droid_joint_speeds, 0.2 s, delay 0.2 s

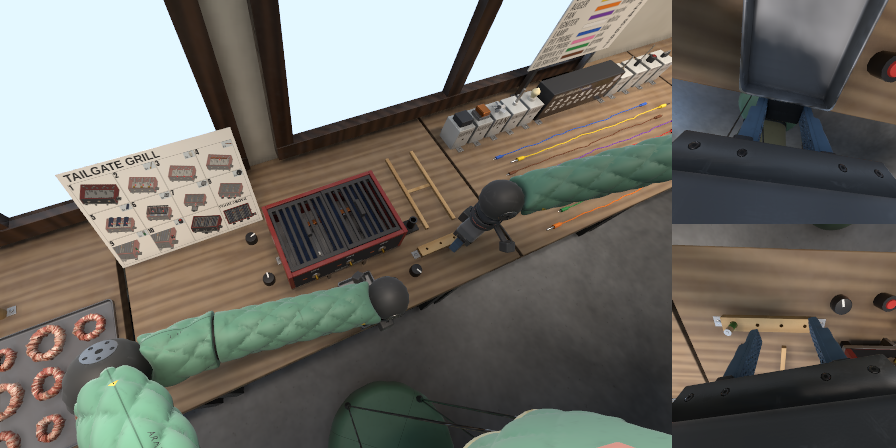R joints 86 66 -120 131 -116 66 -123, 507 -311 129, 0 0 -100, -24 97 0, 60. L joints 58 30 -103 124 -130 84 99, 431 -8 44, 0 0 -100, -1 -100 0, 39. Torso joints 909. Base. Camera 330 186 905, 41 -23 -88, -41 -91 4

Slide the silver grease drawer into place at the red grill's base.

[0.00, 0.00, 0.00, 0.00, 0.00, 0.00, 0.00, 0.46, 0.03, 0.00, 0.05, -0.16, 0.07, -0.07, -0.15, 0.73, 0.000, 0.000, 0.000, 0.00]
